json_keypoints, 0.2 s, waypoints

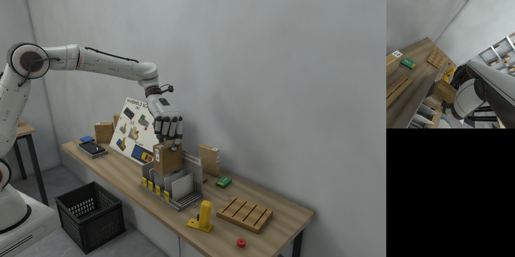R 553 -309 212, -17 2 -99, -27 -96 2, 33, tips 22 29 177, 21 103 178, 9 64 89, -15 61 79, -31 60 72. Base. Camera -225 -934 643, 79 51 -35, 54 -84 -3
{"arm": {"points": [573.4, -311.8, 330.2, 560.1, -283.4, 211.4, 546.0, -334.3, 212.6], "thumb": [21.7, 29.1, 176.7], "index": [21.1, 102.8, 177.9], "middle": [9.2, 63.8, 88.9], "ring": [-14.7, 60.8, 79.2], "little": [-31.4, 59.8, 72.2]}, "base": [0.0, 0.0, 0.000]}

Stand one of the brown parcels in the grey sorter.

{"arm": {"points": [572.5, -311.5, 325.6, 557.1, -290.3, 207.0, 547.1, -326.8, 207.8], "thumb": [22.1, 44.5, 174.0], "index": [22.7, 89.0, 175.2], "middle": [9.3, 63.5, 89.5], "ring": [-14.2, 60.6, 79.1], "little": [-30.7, 59.7, 72.4]}}
